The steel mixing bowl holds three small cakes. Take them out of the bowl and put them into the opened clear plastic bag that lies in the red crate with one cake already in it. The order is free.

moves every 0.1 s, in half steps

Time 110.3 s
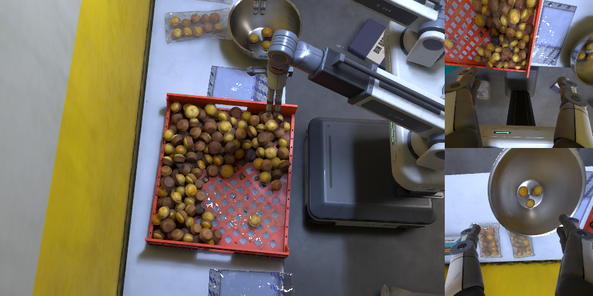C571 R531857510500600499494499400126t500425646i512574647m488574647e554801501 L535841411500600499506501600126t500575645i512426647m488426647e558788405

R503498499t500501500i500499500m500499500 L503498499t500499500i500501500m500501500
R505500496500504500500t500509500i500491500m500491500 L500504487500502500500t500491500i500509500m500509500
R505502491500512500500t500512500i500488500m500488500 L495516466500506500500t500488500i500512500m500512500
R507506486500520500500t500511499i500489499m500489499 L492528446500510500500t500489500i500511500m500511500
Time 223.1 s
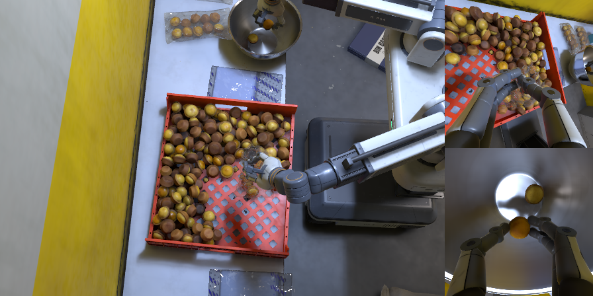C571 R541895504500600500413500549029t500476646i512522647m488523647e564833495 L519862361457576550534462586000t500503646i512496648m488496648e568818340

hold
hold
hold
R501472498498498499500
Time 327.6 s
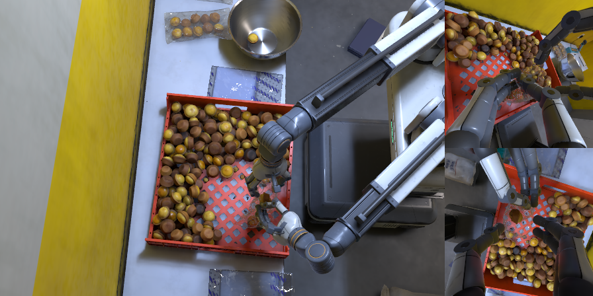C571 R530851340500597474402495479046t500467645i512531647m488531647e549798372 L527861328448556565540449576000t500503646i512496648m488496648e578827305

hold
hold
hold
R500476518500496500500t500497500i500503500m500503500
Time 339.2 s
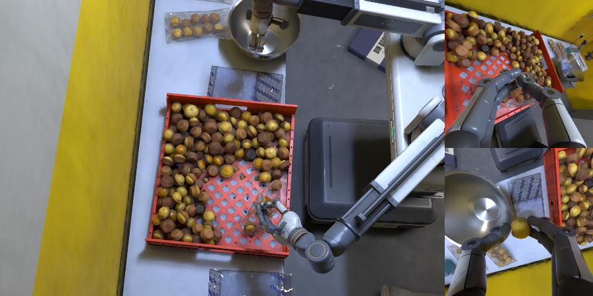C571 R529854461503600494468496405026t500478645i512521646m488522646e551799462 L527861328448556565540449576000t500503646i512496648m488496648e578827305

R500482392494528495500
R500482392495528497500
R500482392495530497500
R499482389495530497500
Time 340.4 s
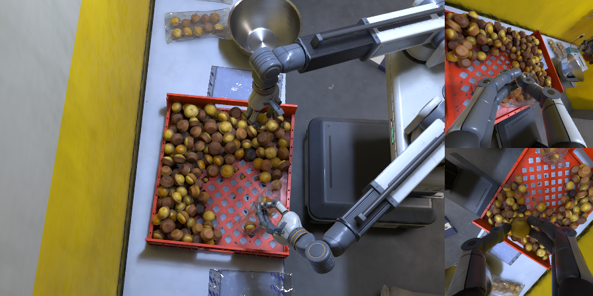C571 R528844391505598481417493444026t500478645i512521646m488522646e548791410 L527861328448556565540449576000t500503646i512496648m488496648e578827305

R501490390495528497500
R503496391495526497500
R506502393494524499500
R507506391494522499500
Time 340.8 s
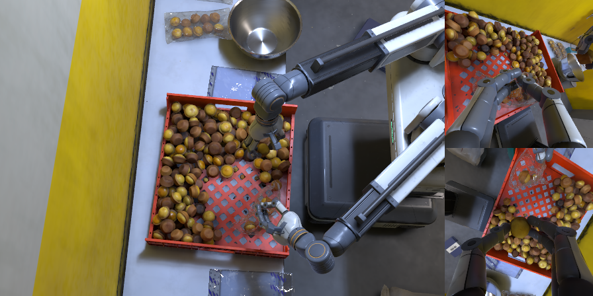C571 R528842367503597478407494463026t500478645i512521646m488522646e548790391 L527861328448556565540449576000t500503646i512496648m488496648e578827305

R507512400496520498500
R507514413496516498500
R507512434496512498500
R505508451497510501500
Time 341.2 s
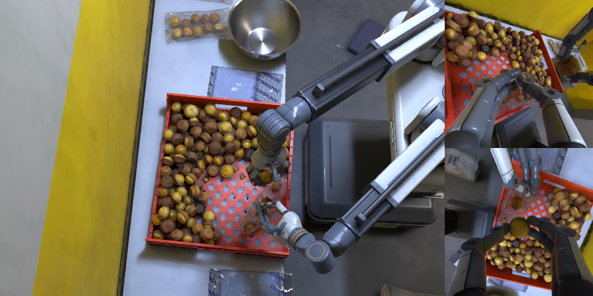C571 R529845346501597475403495476026t500478645i512521646m488522646e548793375 L527861328448556565540449576000t500503646i512496648m488496648e578827305

R504506471497506501500
hold
hold
hold
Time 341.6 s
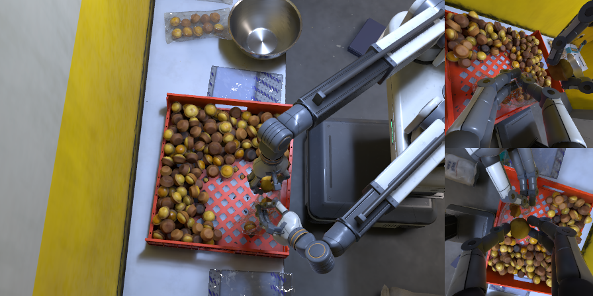C571 R530847341500597474402495479026t500478645i512521646m488522646e549794372 L527861328448556565540449576000t500503646i512496648m488496648e578827305

hold
hold
R503496504
R502496505
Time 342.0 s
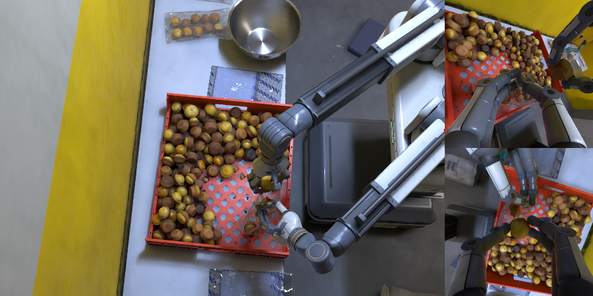C571 R530847341500597474402495479026t500478645i512521646m488522646e549794372 L527861328448556565540449576000t500503646i512496648m488496648e578827305

hold
hold
hold
hold
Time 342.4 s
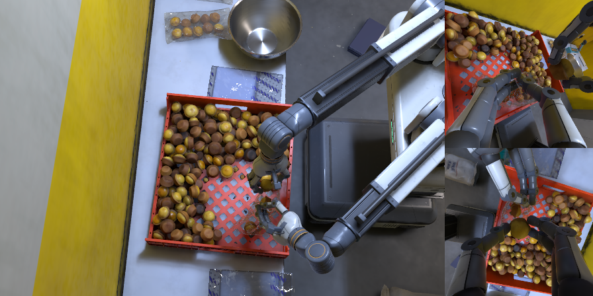C571 R530847341500597474402495479026t500478645i512521646m488522646e549794373 L527861328448556565540449576000t500503646i512496648m488496648e578827305

hold
hold
hold
hold
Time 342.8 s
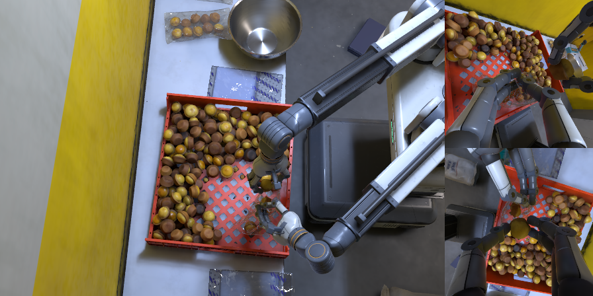C571 R530847341500597474402495479026t500478645i512521646m488522646e549794373 L527861328448556565540449576000t500503646i512496648m488496648e578827305

hold
hold
hold
hold
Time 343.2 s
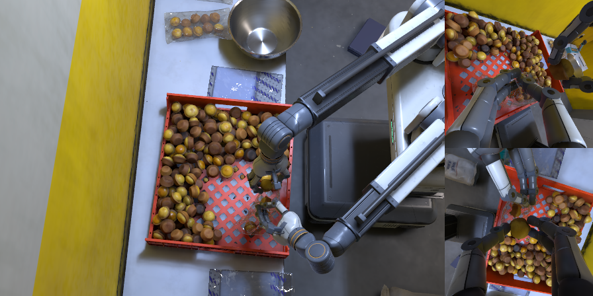C571 R530847341500597474402495479026t500478645i512521646m488522646e549794372 L527861328448556565540449576000t500503646i512496648m488496648e578827305

hold
R500500513
R497504528
R495508536
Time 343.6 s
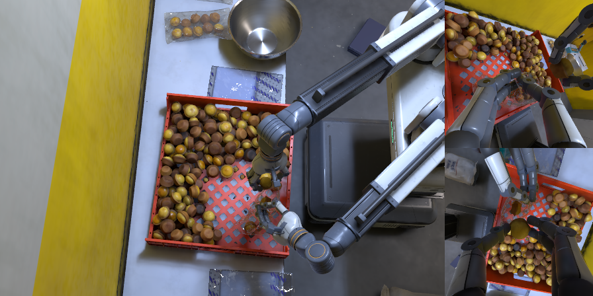C571 R529847344500597474402495479026t500478645i512521646m488522646e548795375 L527861328448556565540449576000t500503646i512496648m488496648e578827305

R496508534
R495506531501500498500
R496504529
R500502518
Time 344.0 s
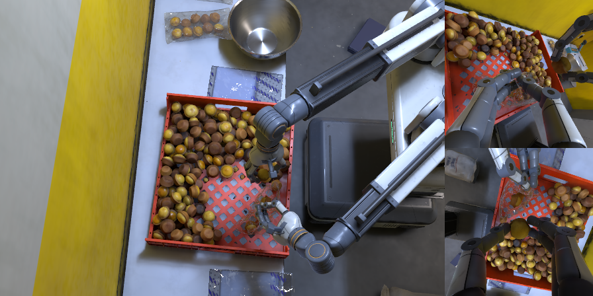C571 R528850350501597474402496479026t500478645i512521646m488522646e547796380 L527861328448556565540449576000t500503646i512496648m488496648e578827305

R501498507
hold
hold
hold
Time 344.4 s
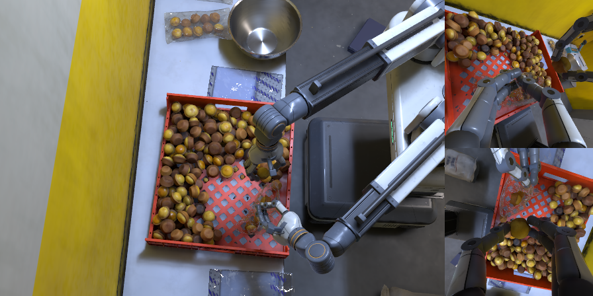C571 R528850351501597474402496479026t500478645i512521646m488522646e547797381 L527861328448556565540449576000t500503646i512496648m488496648e578827305

hold
hold
hold
hold
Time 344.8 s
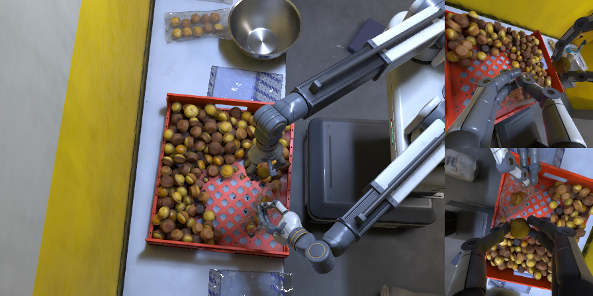C571 R528850351501597474402496479026t500478645i512521646m488522646e547797381 L527861328448556565540449576000t500503646i512496648m488496648e578827305

hold
hold
hold
hold
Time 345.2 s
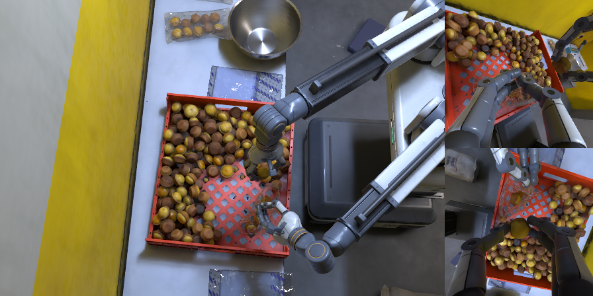C571 R528850351501597474402496479026t500478645i512521646m488522646e547797381 L527861328448556565540449576000t500503646i512496648m488496648e578827305

hold
hold
R506496488502504501500
R510492472503508499500
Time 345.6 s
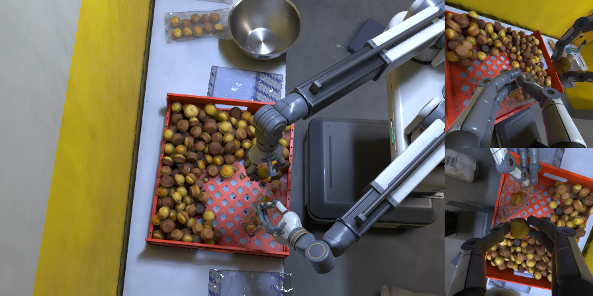C571 R528850350501597475402496480026t500478645i512521646m488522646e548796380 L527861328448556565540449576000t500503646i512496648m488496648e578827305

R514490460503510499500
R515492458503510499500
R514504460503508499500
R513516466503506499500
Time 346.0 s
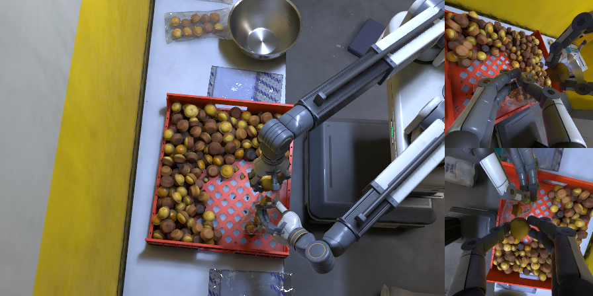C571 R531849341500597477401497487026t500478645i512521646m488522646e550796371 L527861328448556565540449576000t500503646i512496648m488496648e578827305

R508522480501504498500
R505520491
R503512499
hold
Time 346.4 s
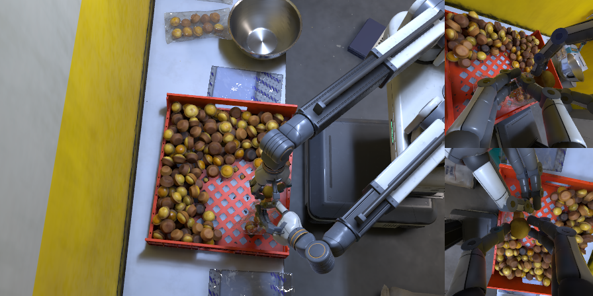C571 R532854338501597478401498489026t500478645i512521646m488522646e550799368 L527861328448556565540449576000t500503646i512496648m488496648e578827305

hold
hold
hold
hold
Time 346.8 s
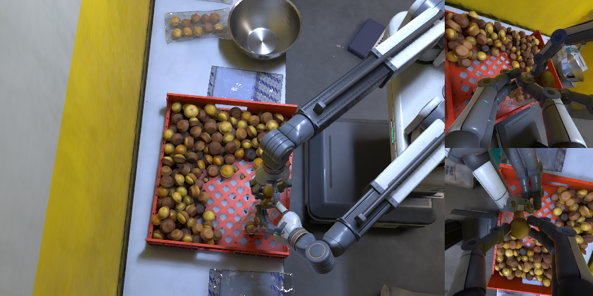C571 R532854338501597478401498488026t500478645i512521646m488522646e550799368 L527861328448556565540449576000t500503646i512496648m488496648e578827305

hold
hold
hold
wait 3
Rt500498500i500502500m500502500
